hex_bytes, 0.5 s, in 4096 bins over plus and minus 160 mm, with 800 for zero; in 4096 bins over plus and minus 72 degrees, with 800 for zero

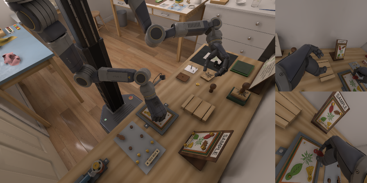R 31 631 332, -11 99 -7, 59 1 -80, 10, tips 15 28 125, 15 63 126, 7 43 68, -10 41 61, -21 40 55. L 301 483 486, -55 60 -58, -72 0 69, 40, tips 15 -20 124, 24 -74 126, 7 -75 126, -10 -40 66, -22 -39 60. Base. Camera 1484, -9 77 63, 99 11 0

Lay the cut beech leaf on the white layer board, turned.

A357CA8208AA7BBC77FFF8008008008008008008008008008008008008008008007F77FC7FB800800800958800800800800800800800800800800800800800800800800800800
